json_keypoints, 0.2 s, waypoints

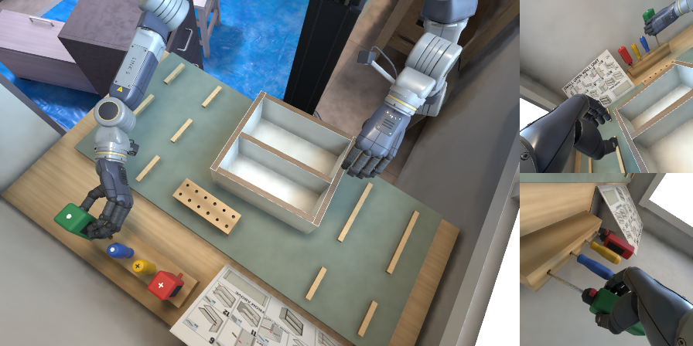R 781 -268 198, 95 -27 -19, 26 96 -6, 36, tips 12 19 125, 20 70 126, 3 70 126, -13 70 122, -28 69 109. L 438 187 258, 17 -2 -99, -97 17 -17, 33, tips 15 -22 124, 21 -71 125, 4 -71 125, -12 -71 122, -27 -73 109. Base. Camera 772 60 840, -35 -7 -93, -38 92 7
{"right": {"points": [667.4, -235.6, 221.1, 773.5, -294.7, 199.9, 788.2, -240.4, 196.7], "thumb": [12.5, 18.7, 124.6], "index": [20.3, 69.9, 125.6], "middle": [3.4, 70.3, 125.7], "ring": [-12.6, 70.1, 121.7], "little": [-28.3, 68.8, 108.7]}, "left": {"points": [418.1, 189.5, 375.9, 412.6, 191.1, 253.1, 464.4, 182.2, 262.3], "thumb": [15.1, -22.5, 124.1], "index": [20.7, -70.6, 124.9], "middle": [4.1, -71.2, 124.9], "ring": [-12.4, -71.4, 121.5], "little": [-27.4, -73.4, 109.4]}, "base": [0.0, 0.0, 0.000]}

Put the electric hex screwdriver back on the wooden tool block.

{"right": {"points": [668.1, -237.9, 224.4, 775.6, -289.9, 200.7, 786.2, -251.1, 198.1], "thumb": [17.9, 52.2, 115.2], "index": [20.6, 54.1, 121.4], "middle": [4.4, 60.4, 122.7], "ring": [-12.1, 65.8, 120.9], "little": [-27.3, 66.7, 108.5]}, "left": {"points": [420.6, 188.2, 375.3, 414.7, 190.0, 252.5, 466.9, 181.0, 261.6], "thumb": [15.0, -22.6, 124.1], "index": [19.9, -69.9, 124.8], "middle": [4.0, -71.0, 124.9], "ring": [-12.2, -71.2, 121.5], "little": [-28.1, -73.3, 108.7]}, "base": [-0.4, 0.0, 0.000]}
